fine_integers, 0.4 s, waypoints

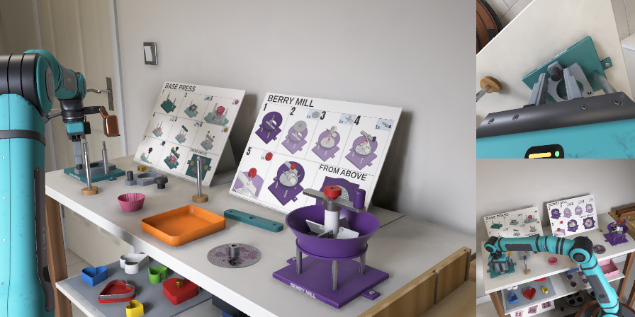R 447 681 59, 1 -1 -100, 28 96 0, 30. Camera -79 -794 444, 60 76 -26, 78 -62 -2
44689,68095,5931,4485,31020,-87,2969

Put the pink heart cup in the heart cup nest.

39544,63731,10311,3364,31143,-32,9326
